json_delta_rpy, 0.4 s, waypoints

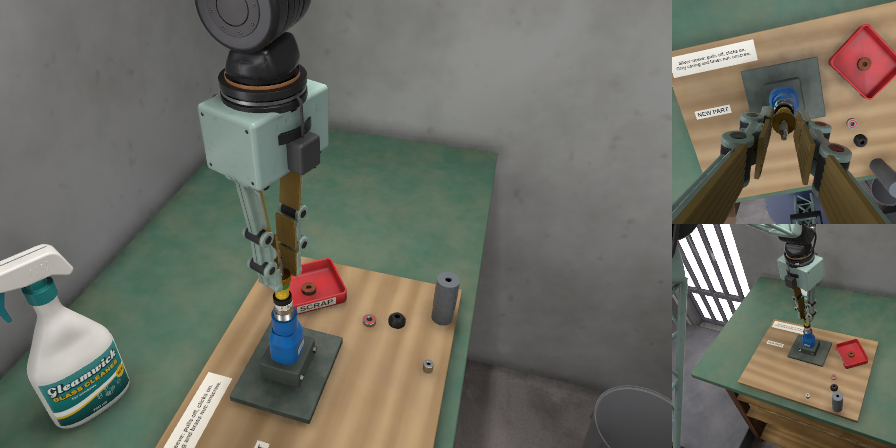R 795 -18 245, 0 0 -100, -31 -95 0, 25. Camera 555 454 727, 25 -74 -62, -95 -32 0

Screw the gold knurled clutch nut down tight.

{"arm": {"position": {"x": 0.0, "y": 0.1, "z": 0.0}, "rotation": {"roll": -0.1, "pitch": 0.0, "yaw": -10.1}, "grip": 0.12}}
